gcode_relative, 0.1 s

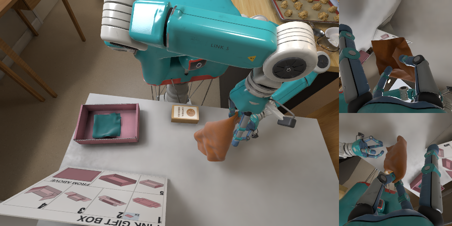R 444 17 1099, 0 0 -100, -36 -93 0, 0, tips 0 -4 124, 83 0 119, 0 4 127, -75 0 122. L 444 97 896, 46 -89 -5, 89 46 1, 25, tips 0 19 123, 96 0 109, 0 -20 123, -93 0 111. Base. Camera 606 -216 1488, -45 13 -88, 19 98 5

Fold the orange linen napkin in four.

T1 G91 G1 X0.0 Y0.0 Z0.0 A0.0 B0.0 C0.0 S0.3
T2 G91 G1 X1.1 Y-3.4 Z-0.5 A0.0 B0.0 C0.0 S25.7
